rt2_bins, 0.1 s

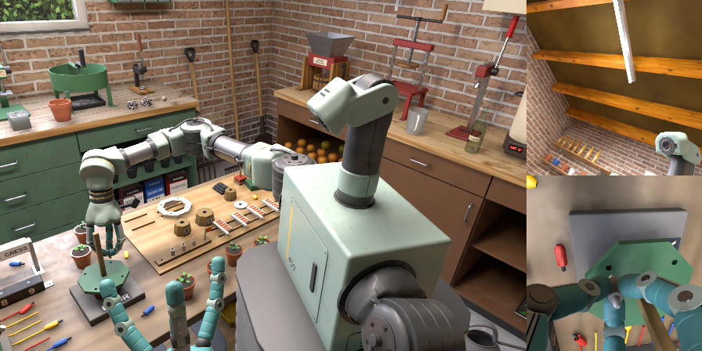R 487 -414 121, 2 18 -98, 5 98 18, 6, tips 0 -11 145, 10 6 145, -9 6 145. L 339 115 475, 5 -56 82, -6 82 57, 142, tips 0 82 147, 71 -41 147, -71 -41 147. Base. Camera 340 469 813, -27 -84 -48, -96 28 5

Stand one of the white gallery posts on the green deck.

0 128 128 127 127 128 130 255 128 128 128 128 128 128 128 128 128 128 128 128 128 128 128 0 128 128 128 128 128 128 128 128 128 128 128 128
